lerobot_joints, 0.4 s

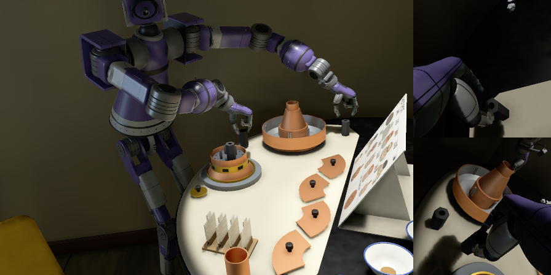R joints 93 4 -106 110 36 -57 57, 307 187 122, 0 0 -100, 43 90 0, 12, tips 15 28 124, 15 67 125, 6 44 68, -10 40 60. L joints 96 65 -107 61 65 -33 57, 542 571 101, 0 0 -100, -79 -61 0, 26, tips 15 -18 124, 15 -76 126, 6 -43 74, -10 -40 66. Torso joints 472. Base. Camera 1248 -812 712, -70 60 -40, 69 71 -14
{"right_j1.pos": 92.6, "right_j2.pos": 4.5, "right_j3.pos": -105.9, "right_j4.pos": 109.7, "right_j5.pos": 36.0, "right_j6.pos": -56.6, "right_j7.pos": 56.7, "right_grip.pos": 13, "right_thumb_x.pos": 15.2, "right_thumb_y.pos": 28.1, "right_thumb_z.pos": 123.9, "right_index_x.pos": 14.8, "right_index_y.pos": 66.7, "right_index_z.pos": 124.7, "right_middle_x.pos": 6.3, "right_middle_y.pos": 43.5, "right_middle_z.pos": 67.9, "right_ring_x.pos": -10.0, "right_ring_y.pos": 40.4, "right_ring_z.pos": 60.4, "left_j1.pos": 96.2, "left_j2.pos": 64.9, "left_j3.pos": -106.8, "left_j4.pos": 60.6, "left_j5.pos": 64.7, "left_j6.pos": -33.2, "left_j7.pos": 56.8, "left_grip.pos": 27, "left_thumb_x.pos": 14.9, "left_thumb_y.pos": -18.1, "left_thumb_z.pos": 124.2, "left_index_x.pos": 15.1, "left_index_y.pos": -75.6, "left_index_z.pos": 125.7, "left_middle_x.pos": 6.4, "left_middle_y.pos": -43.4, "left_middle_z.pos": 74.3, "left_ring_x.pos": -9.8, "left_ring_y.pos": -40.4, "left_ring_z.pos": 65.9, "t1.pos": 472.1, "forward.pos": 0.0, "left.pos": 0.0, "turn_left.pos": 0.0}

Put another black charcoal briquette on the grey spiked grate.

{"right_j1.pos": 100.2, "right_j2.pos": 14.9, "right_j3.pos": -100.7, "right_j4.pos": 121.1, "right_j5.pos": 42.3, "right_j6.pos": -62.2, "right_j7.pos": 60.0, "right_grip.pos": 0, "right_thumb_x.pos": 17.2, "right_thumb_y.pos": 46.8, "right_thumb_z.pos": 118.0, "right_index_x.pos": 18.5, "right_index_y.pos": 49.7, "right_index_z.pos": 119.4, "right_middle_x.pos": 6.3, "right_middle_y.pos": 43.5, "right_middle_z.pos": 63.5, "right_ring_x.pos": -10.0, "right_ring_y.pos": 41.4, "right_ring_z.pos": 57.4, "left_j1.pos": 96.2, "left_j2.pos": 64.9, "left_j3.pos": -106.9, "left_j4.pos": 60.7, "left_j5.pos": 64.5, "left_j6.pos": -33.2, "left_j7.pos": 56.9, "left_grip.pos": 27, "left_thumb_x.pos": 15.0, "left_thumb_y.pos": -18.7, "left_thumb_z.pos": 124.3, "left_index_x.pos": 15.3, "left_index_y.pos": -75.0, "left_index_z.pos": 125.7, "left_middle_x.pos": 6.4, "left_middle_y.pos": -43.5, "left_middle_z.pos": 73.7, "left_ring_x.pos": -9.8, "left_ring_y.pos": -40.4, "left_ring_z.pos": 65.9, "t1.pos": 472.1, "forward.pos": 0.0, "left.pos": 0.0, "turn_left.pos": 0.0}
